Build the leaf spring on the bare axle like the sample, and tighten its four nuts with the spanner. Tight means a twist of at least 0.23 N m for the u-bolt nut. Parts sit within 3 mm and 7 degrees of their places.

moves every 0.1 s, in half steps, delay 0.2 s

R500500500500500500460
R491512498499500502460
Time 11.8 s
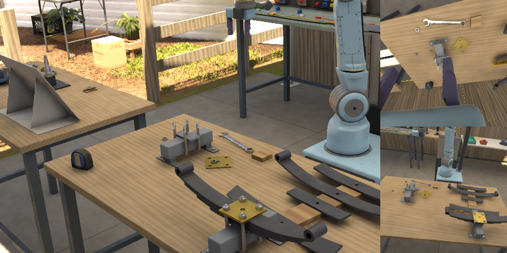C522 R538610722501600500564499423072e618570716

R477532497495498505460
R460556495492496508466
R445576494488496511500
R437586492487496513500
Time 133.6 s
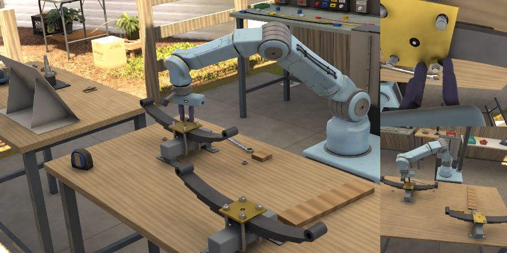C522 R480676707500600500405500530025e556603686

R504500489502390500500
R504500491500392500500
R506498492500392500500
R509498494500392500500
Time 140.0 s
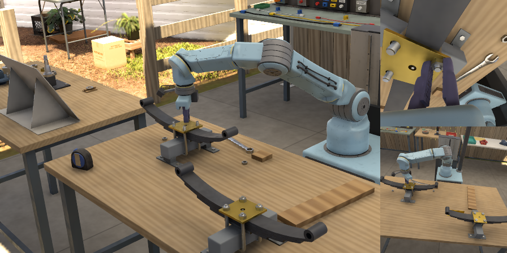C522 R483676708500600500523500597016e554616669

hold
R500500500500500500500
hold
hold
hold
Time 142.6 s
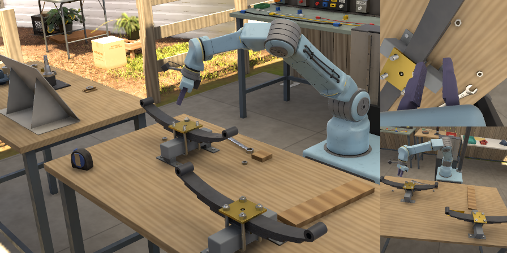C522 R474666729445583493495505600026e562600681

R481530543501480539500e494476592
R485554534501484531500
R490580519501490520500
R494600510500494510500
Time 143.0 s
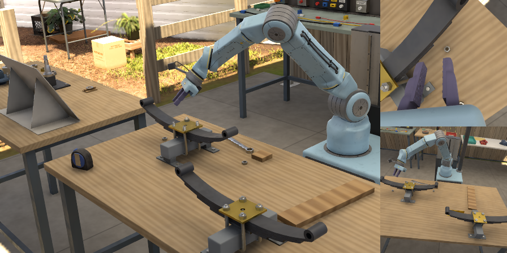C522 R471674738427566485481501598026e561595698

R492598500
R487580495
R482556492
R478532493
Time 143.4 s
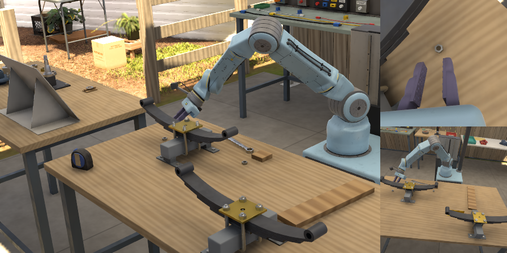C522 R469692738425565484479500598026e549606700

R487514495
hold
hold
R500498498
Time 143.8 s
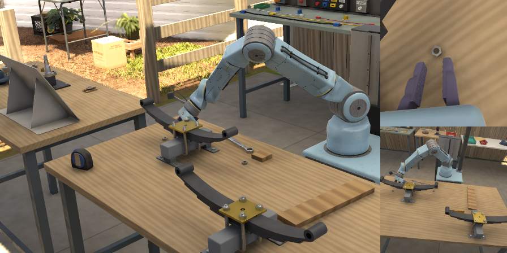C522 R466697737425565484479500598026e546611699

hold
R496502499
R485510497
R474520494
R472522492
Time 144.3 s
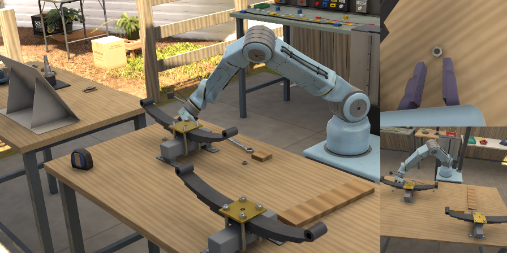C522 R464697736425564484479500598026e545612699

R473520492500502500500
R480516492
R488510493
R495504497
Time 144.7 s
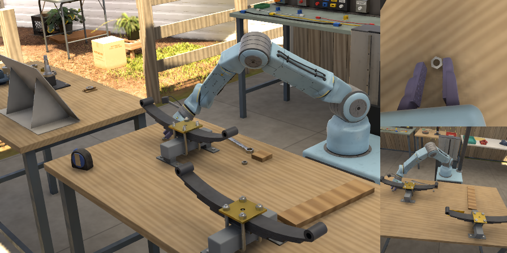C522 R459701735425565485480500598026e541617698

R500502498
R500500500500500500474
R500500500
hold
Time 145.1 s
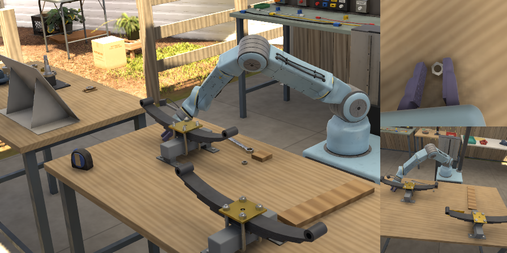C522 R458702734425565485480500598025e541617697

hold
hold
hold
R502500500
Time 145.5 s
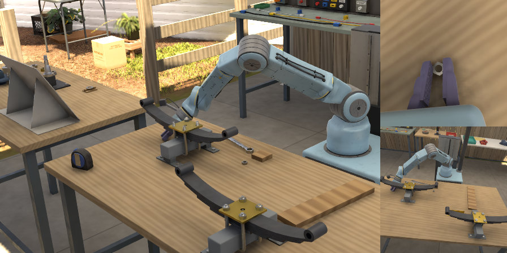C522 R458702734425564485480500598016e541617697

R511492502
R522478505
R533468509
R541464509
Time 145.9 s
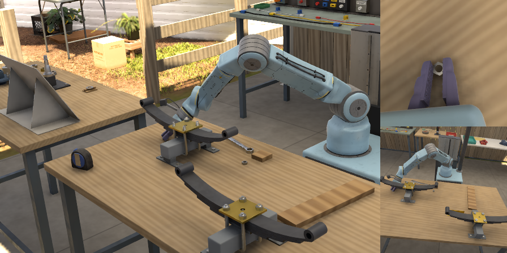C522 R460701735425565485480500598016e543615698

R537470508
R526480506
R511492504
R504496501
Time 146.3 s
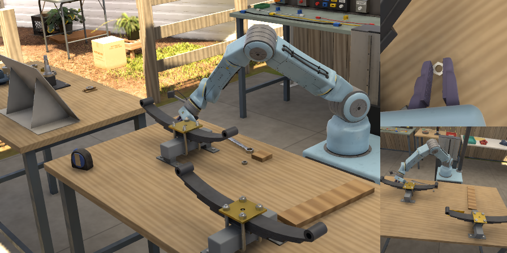C522 R467694736425564485480500598016e548608699

hold
hold
R500478500
R500450500
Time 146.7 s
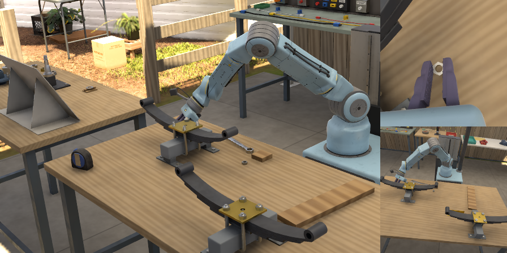C522 R468693736425564485480500598016e549607699

R500422500
R501410498
R505412487500498500500
R506422474500496500500e547462491
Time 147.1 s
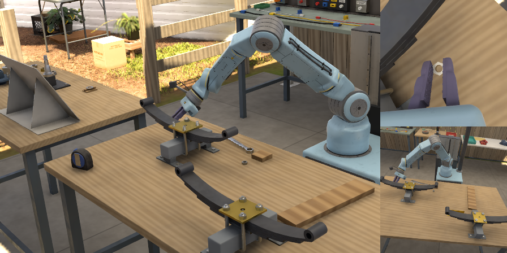C522 R468681736425564485480500598016e557598700

R509440457500492500500e542470484
R511454442500490500500
R517472424500488500500
R520486409500486500500
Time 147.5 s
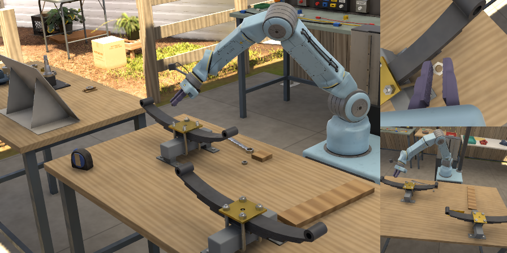C522 R470666729426564481476500597016e566591697

R520496401500484500500
R521500397500484500500
R523500396500484500500
R522502400500484500500
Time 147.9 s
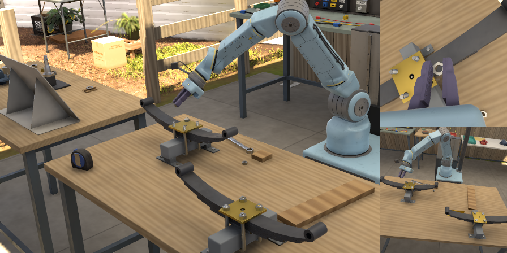C522 R474663709428564474466500594016e574587692

R517512422500486500500
R512524444500490500500
R507528468498494500500
R503526487
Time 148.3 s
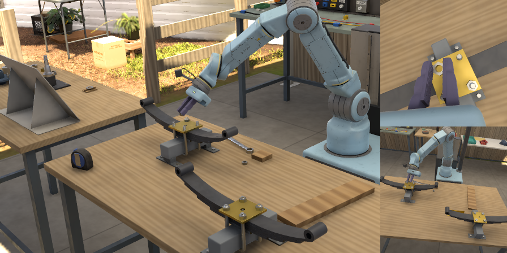C522 R478665690431564466456500590016e578587687

R500516498
hold
hold
hold
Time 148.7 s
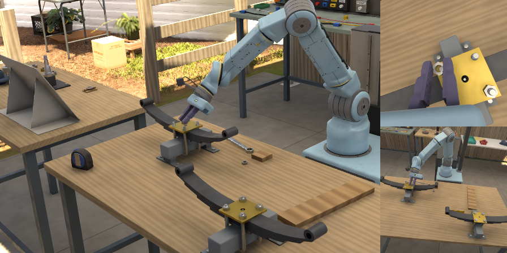C522 R479669687432564464454500589016e576588686

R500508502
R500516502
R500518500
R500514500
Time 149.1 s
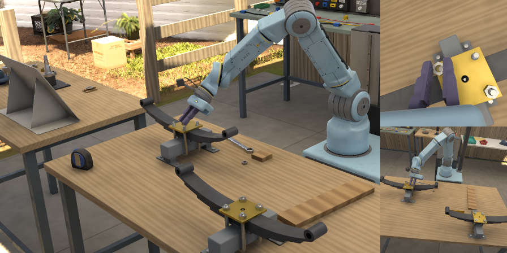C522 R479671687432564465454500589016e575589685

R500512500
R500512500
R500508500502500500500
hold
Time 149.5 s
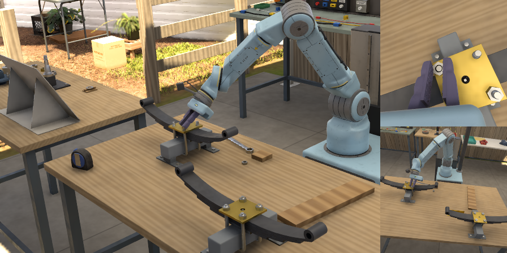C522 R479673687432564465454500589016e574590684

hold
R500500500500500500500
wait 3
R500500500500500500511
hold
hold
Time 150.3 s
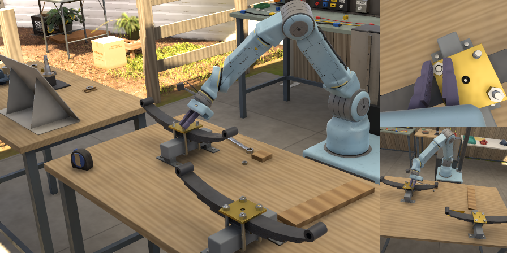C522 R479673687432564465454500589018e574590684

hold
R502496501
R512484509
R517476512503496497500
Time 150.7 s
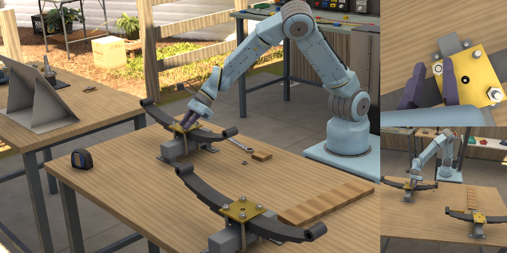C522 R479673688432564465454500589027e574590685

R510476508511488493500
R500486498518476490497
R496496493525468484497e485514481
R495504495530462481500e475530454
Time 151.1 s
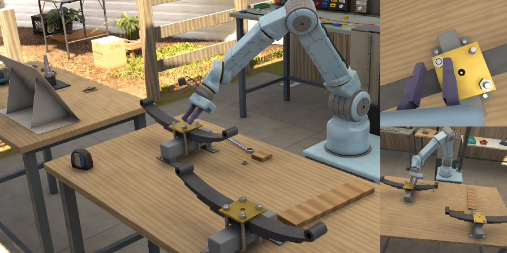C522 R481669689440571463443495582024e577587688

R496508491536458477500e467544444
R497508495541450474500e461550447
R497508495545444473500e457548467
R495510495549438470500e453548482
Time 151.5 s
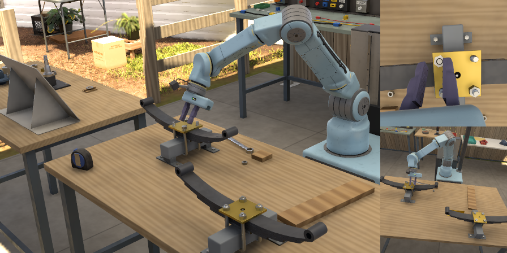C522 R480669687463587467421489560024e570595678

R493508497550436468500
R494506499547428473500
R498504500537420483500
R502500501522414491500
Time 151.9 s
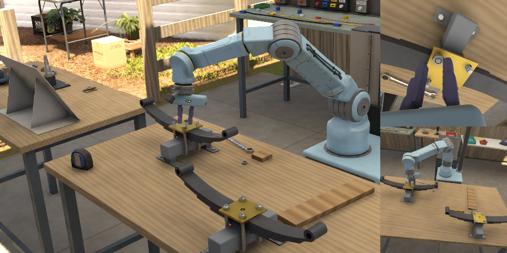C522 R478671686495599491401496510024e560605675

R504500499509408496500
R504500501502404500500
R508498500500404500500
R508500498500404500500
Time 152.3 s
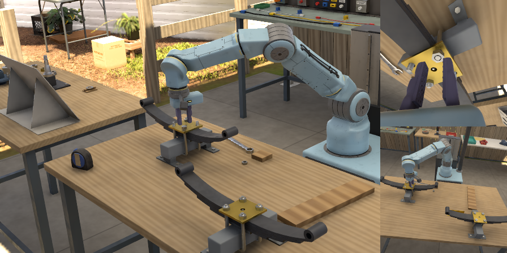C522 R479671687501600500417501445024e559604680

R506502499500402500500
R506500501500404500500
R506500501500404500500
R506500501500404500500
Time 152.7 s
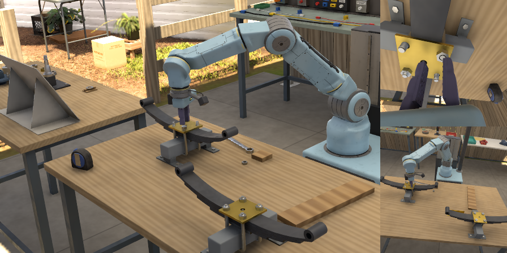C522 R481671686501600501485501401024e560600686

R506498501500404500500
R506500499500404500500
R508500498500404500500
R506500501500402500500e503490520
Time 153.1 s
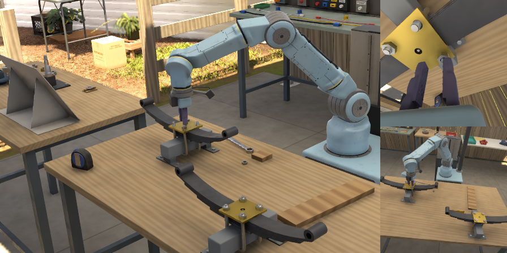C522 R482671686501600501554500416024e560597693

R506498501500404500500
R506500499500412500500
R506500501500422500500
R504500501500440500500
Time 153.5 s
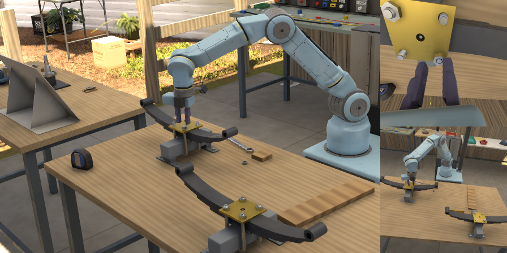C522 R484671686501600501595500470024e560595697

R502500500500462500500
R500500500500478500500
hold
hold
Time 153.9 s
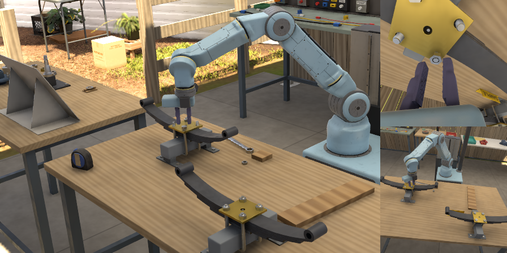C522 R484671686500600501600500496024e560595700

R500502500
R500510500
R500518500
R498520500
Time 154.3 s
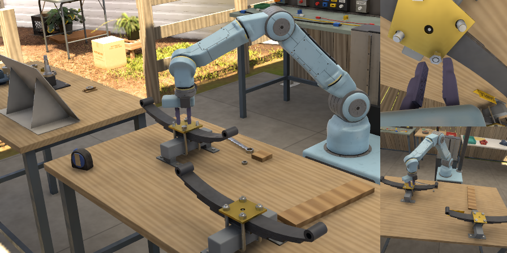C522 R484673686500600501600500496024e560595700

R494514501498500500487
hold
hold
hold
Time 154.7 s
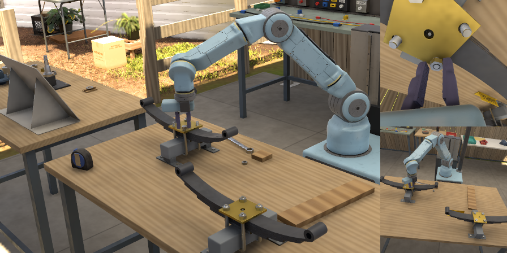C522 R483675686500600500600500496017e559596700

hold
hold
R502500500500504500490
R501500498500526500500
R501502496500554500500
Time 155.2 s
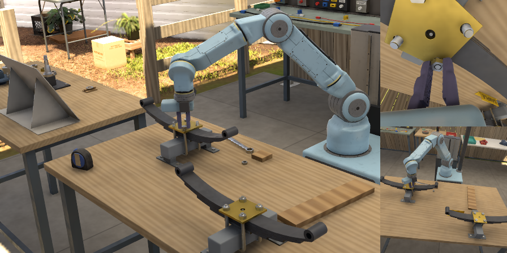C522 R483675686500600500600500495016e559596700

R499502494500582500500
R498502492500602500500
R496502493500610500500
R494502493500612498500
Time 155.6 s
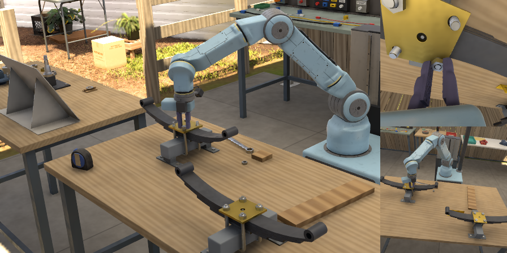C522 R483675685500600500581500442016e559597695

R493502496500612498500
R493502497500612500500
R494502499500612500500e499516461
R492502502498614500500
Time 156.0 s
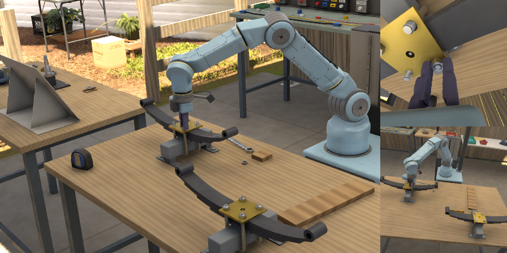C522 R481675684500600500511500401016e559599688

R493502504498612500500
R495502503500612500500
R495504505500614498500
R497504507498614499500
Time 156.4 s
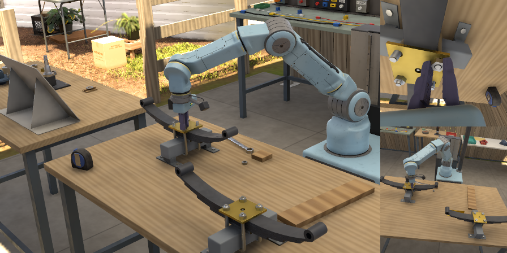C522 R480675685500600500441500419016e559603680

R498504509500614500500e497526462
R500504508500614500500e499528459
R502504508500612500500e497528462
R504504509500612500500e498528464
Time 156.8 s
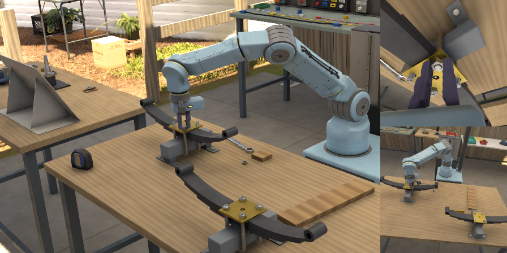C522 R479675686500600500400500502016e558608673

R506504507500612500500e500530463
R508504506500612500500e500534463
R510504506500614500500e499536461
R511506504500610500500e497538462
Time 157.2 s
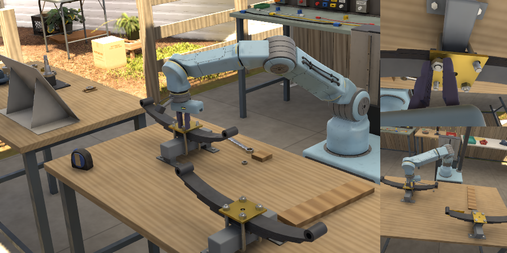C522 R479675688500600500428500569016e558615665

R511506502500612500500e497542462
R512506499500610500500e496546464
R510506500500594500500e497542470
R510506498500570500500e497534476
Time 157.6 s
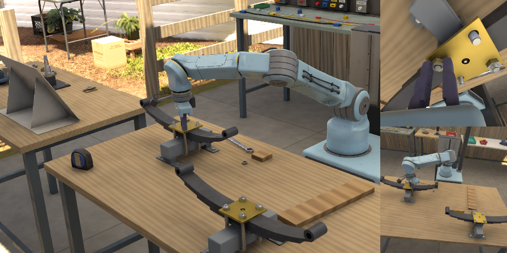C522 R481675688500600500504500600016e557624658

R508506498500540498500
R506506499500514498500
hold
hold
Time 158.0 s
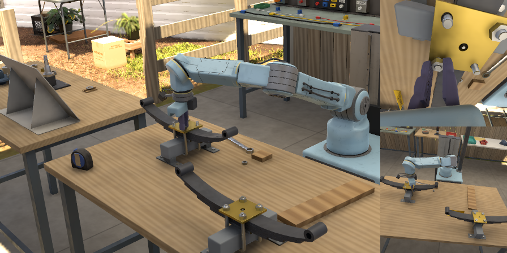C522 R482675688500600500546500589016e556628655

R500500500500500500500
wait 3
R500500500500498500510
R500500500500500500509
R500500500500500500500
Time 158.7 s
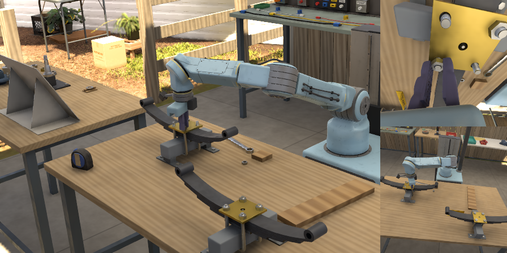C522 R482675688500600500547500588018e556628655

hold
R500500500500488500500
R501502504500466498500
R499504506500440498500
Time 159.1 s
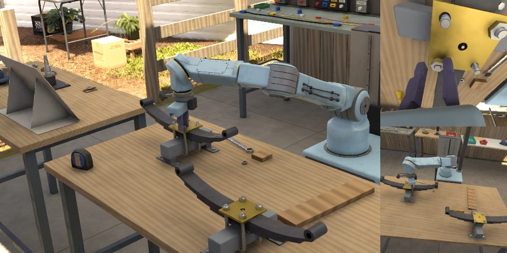C522 R482675688500600500541500591025e556628655

R495502505500414500500
R492498500500398500500
R489498498498392500500
R489500496498388500500
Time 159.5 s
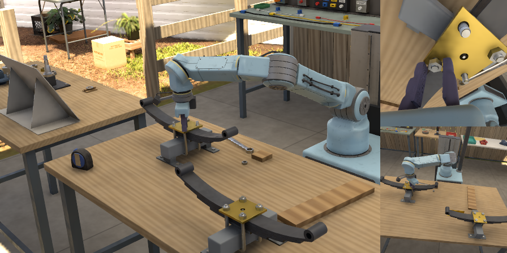C522 R481675689501600500486500599025e557620660

R490500494500390500500
R492498492500392500500
R494498491500392500500
R496498491500390500500e500478529
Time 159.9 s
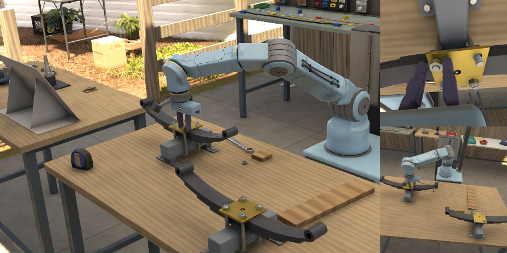C522 R479675688501600500417501556025e557612669

R499500488500392500500
R501500487500390500500
R504498491500390500500
R504500491500390500500
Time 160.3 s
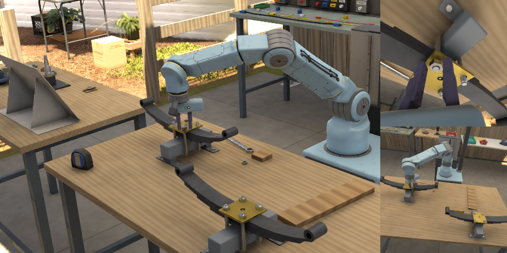C522 R479675685500600500403500477025e558607675

R506500492500392500500
R508500492500390500500
R511500495500390500500
R510500498500392500500
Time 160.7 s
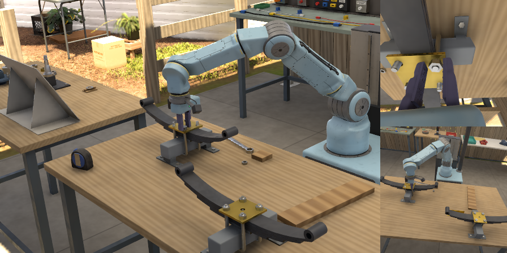C522 R480675683500600500461500408025e558602683

R510498500500390500500
R511500502500392500500
R511500504500390502500
R510500508500390502500
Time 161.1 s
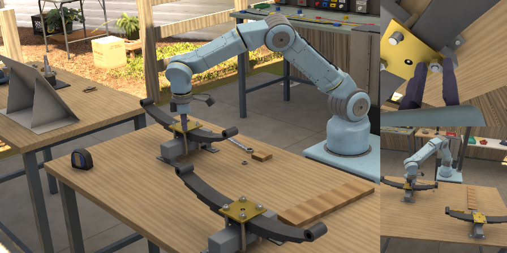C522 R482675683501600500532500405025e559599690

R508498508500392500500e502490528
R506500509500392500500
R504500509500390500500
R501500512500390500500
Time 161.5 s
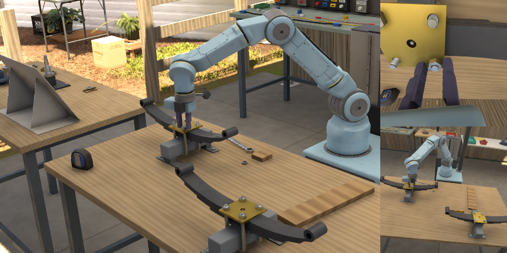C522 R484675685500600500591500459025e560596697

R499500513500390500500
R496500511500390502500
R494498512500390502500
R494500508500396500500
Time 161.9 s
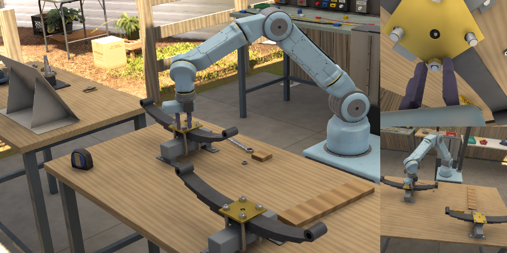C522 R484675688500600500587500549025e559596704

R492500502500414500500
R492500500500438500486
R496500499500470500500
R498502500500492500500
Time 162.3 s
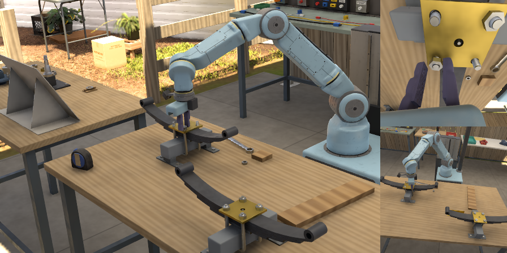C522 R482675688500600500549500587025e557597709

hold
hold
hold
hold
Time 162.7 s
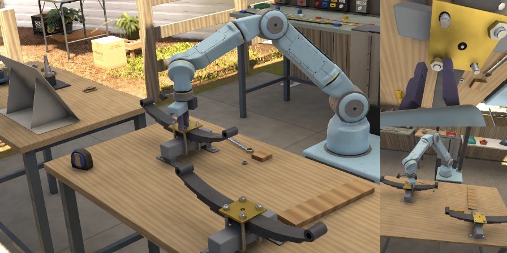C522 R482675688500600500546500589024e556597710

hold
hold
hold
R502500501500500500490
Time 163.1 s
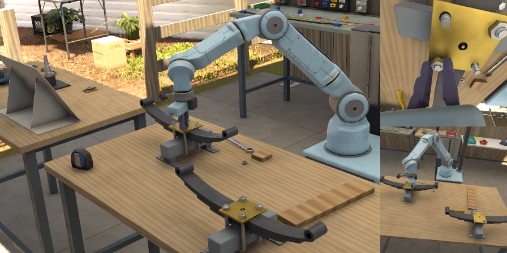C522 R482675688500600500546500589016e556597710

hold
hold
hold
R502500501500510500500
